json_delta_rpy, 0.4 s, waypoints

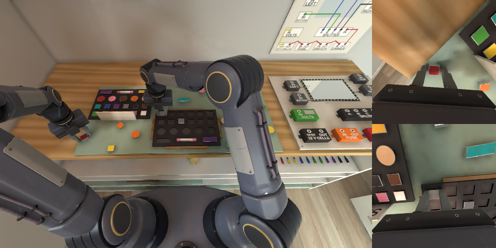R 489 104 31, 0 0 -100, 0 -100 0, 25. L 373 419 27, 0 0 -100, 62 -79 0, 38. Base. Head -1 56. Camera 43 1 610, 55 -1 -83, -1 -100 0

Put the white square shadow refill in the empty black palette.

{"right": {"position": {"x": -0.2, "y": 0.1, "z": 0.1}, "grip": 0.36}, "left": {"position": {"x": 0.1, "y": -0.2, "z": 0.1}, "rotation": {"roll": 0.3, "pitch": 0.0, "yaw": 0.0}, "grip": 0.17}, "base": {"forward": 0.1, "left": 0.0, "turn_left": 0.0}}
